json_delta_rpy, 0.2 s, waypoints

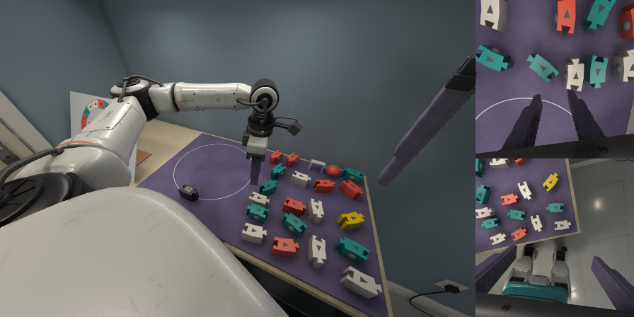R 370 -42 336, 0 0 -100, 0 -100 0, 128. L 426 283 103, -1 0 -100, -85 -53 0, 44. Base. Head 46 40. Camera 129 61 485, 53 55 -64, 72 -70 0

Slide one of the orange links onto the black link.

{"right": {"position": {"x": 0.1, "y": -0.2, "z": -0.1}, "rotation": {"roll": 0.1, "pitch": 0.1, "yaw": 0.0}}, "left": {"position": {"x": 44.9, "y": -39.5, "z": 0.1}, "rotation": {"roll": -0.2, "pitch": -0.2, "yaw": 3.1}}, "base": {"forward": 0.0, "left": -0.1, "turn_left": 0.0}, "head": {"pan": -0.3, "tilt": -0.1}}
